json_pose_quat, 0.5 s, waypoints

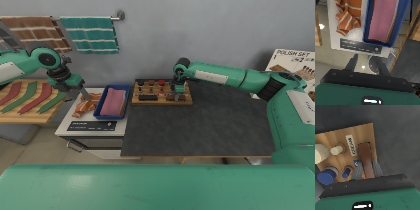R 586 -117 895, -1 0 -100, -100 0 1, 31. L 477 382 1009, 0 0 -100, 0 -100 0, 58. Base. Head 0 52. Camera 130 2 1393, 61 0 -79, 0 -100 0
{"right": {"position": [0.586, -0.117, 0.895], "rotation": [0.004, 0.709, -0.706, -0.003], "gripper": 0.031}, "left": {"position": [0.477, 0.382, 1.009], "rotation": [0.002, -1.000, -0.001, 0.000], "gripper": 0.058}, "base": [0.000, 0.000, 0.000], "head": [0.002, 0.906]}

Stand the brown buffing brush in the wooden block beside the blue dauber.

{"right": {"position": [0.586, -0.117, 0.893], "gripper": 0.046}, "left": {"rotation": [0.002, -1.000, -0.001, 0.001]}}
